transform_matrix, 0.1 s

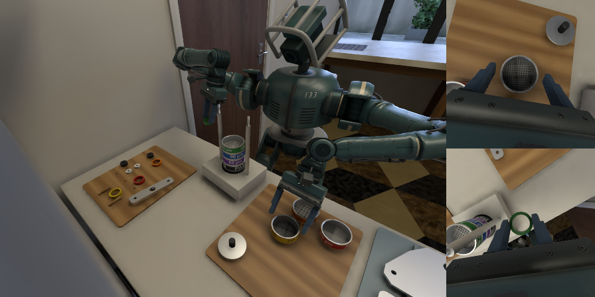R 334 -253 202, 25 -14 -96, -49 -87 0, 40. L 528 124 68, 57 -13 -81, -22 -98 0, 87. Base. Camera 914 168 573, -69 -43 -59, -50 86 -4
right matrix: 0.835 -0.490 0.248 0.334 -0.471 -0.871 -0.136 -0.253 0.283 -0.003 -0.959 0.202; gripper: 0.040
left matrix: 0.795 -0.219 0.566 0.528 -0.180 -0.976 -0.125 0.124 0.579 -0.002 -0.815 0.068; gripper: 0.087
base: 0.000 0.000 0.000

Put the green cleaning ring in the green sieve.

right matrix: 0.844 -0.475 0.250 0.327 -0.457 -0.880 -0.132 -0.201 0.283 -0.003 -0.959 0.204; gripper: 0.035
